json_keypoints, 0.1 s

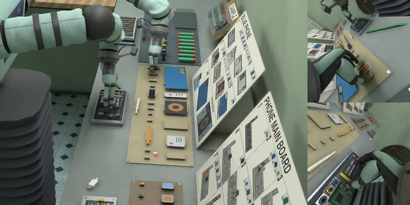R 389 -6 41, 1 0 -100, 0 -100 0, 66, tips 13 -1 104, 18 77 105, 3 78 105. L 509 264 20, -1 0 -100, 4 100 0, 14, tips 14 -21 91, 14 -58 91, 5 -37 62. Base. Camera 530 -1356 853, -1 86 -52, 100 4 5
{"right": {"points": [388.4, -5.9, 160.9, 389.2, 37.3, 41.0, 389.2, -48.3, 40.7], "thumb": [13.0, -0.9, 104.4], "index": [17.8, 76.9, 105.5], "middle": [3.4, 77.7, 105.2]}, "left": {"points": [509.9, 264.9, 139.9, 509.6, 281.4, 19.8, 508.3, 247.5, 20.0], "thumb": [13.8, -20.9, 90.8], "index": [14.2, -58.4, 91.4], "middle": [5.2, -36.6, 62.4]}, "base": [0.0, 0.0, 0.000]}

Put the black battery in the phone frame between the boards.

{"right": {"points": [387.3, -5.4, 154.5, 388.8, 29.3, 34.3, 388.2, -41.2, 34.6], "thumb": [13.5, 12.0, 105.2], "index": [17.5, 68.1, 106.0], "middle": [3.4, 74.0, 105.1]}, "left": {"points": [509.9, 264.9, 139.8, 509.6, 281.2, 19.8, 508.3, 247.6, 19.9], "thumb": [13.8, -21.2, 90.2], "index": [14.3, -57.9, 91.6], "middle": [5.1, -36.6, 62.5]}}
